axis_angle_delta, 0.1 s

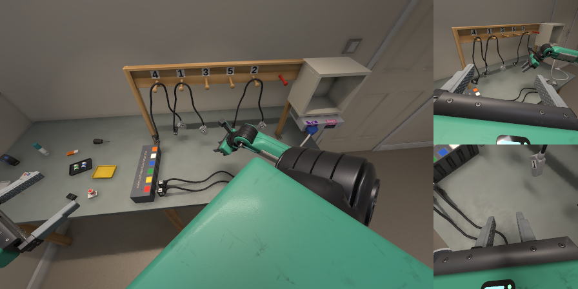R 451 -437 208, 65 3 -76, 23 -96 16, 38. L 471 70 470, 24 -97 -7, -96 -22 -16, 110. Camera 107 -59 803, 45 -48 -75, -73 -68 0

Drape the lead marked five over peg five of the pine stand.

right position: -2.5 -0.8 -4.9; rotation: 0.82 0.16 -0.56 4.4
left position: 0.0 0.0 0.0; rotation: -0.55 -0.76 0.35 0.1
